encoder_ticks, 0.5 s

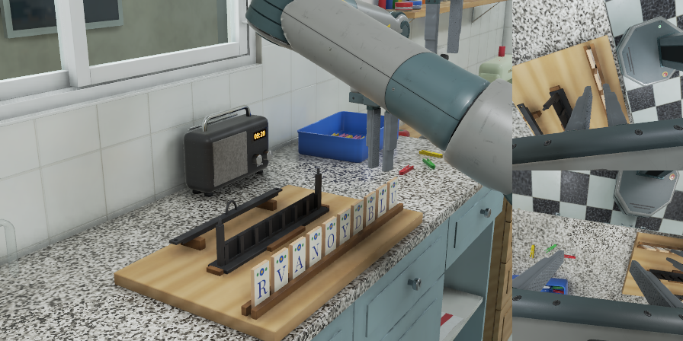R joints -10 130 30 108 -48 91 -148, 451 -401 338, 0 0 -100, 0 100 0, 128. L joints 115 1 -99 101 -67 77 -3, 460 -121 149, 0 0 -100, -99 15 0, 22. Torso joints 668. Base. Camera -55 1019 531, 56 -77 -30, -82 -58 -2
1931,3526,2384,3273,1500,3082,368,128,3359,2056,917,3201,1291,2927,2014,22,668,0,0,2048

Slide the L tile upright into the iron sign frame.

1931,3526,2384,3273,1500,3082,368,128,3363,2051,901,3206,1292,2904,2116,22,668,0,0,2048
